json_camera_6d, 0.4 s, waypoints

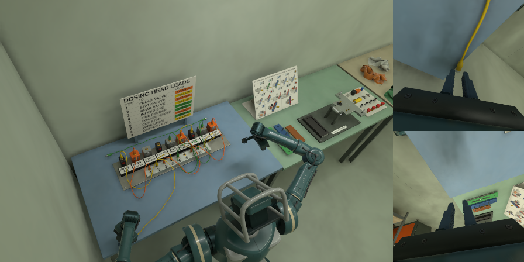R 378 89 1566, 32 47 83, -36 -74 56, 20. L -364 561 1336, -32 81 49, 78 52 -35, 18. Base. Camera 1451, 7 -63 -77
{"right": {"position": [0.378, 0.089, 1.566], "rotation": [-0.875, 0.479, 0.067, -0.364, -0.744, 0.560], "gripper": 0.020}, "left": {"position": [-0.364, 0.561, 1.336], "rotation": [0.536, -0.274, 0.798, 0.782, 0.518, -0.347], "gripper": 0.018}, "base": [0.000, 0.000, 0.000]}

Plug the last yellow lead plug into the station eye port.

{"right": {"position": [0.378, 0.089, 1.566], "rotation": [-0.875, 0.479, 0.067, -0.364, -0.744, 0.560], "gripper": 0.020}, "left": {"position": [-0.366, 0.579, 1.359], "rotation": [0.553, -0.262, 0.791, 0.766, 0.533, -0.359], "gripper": 0.018}, "base": [0.000, 0.000, 0.000]}
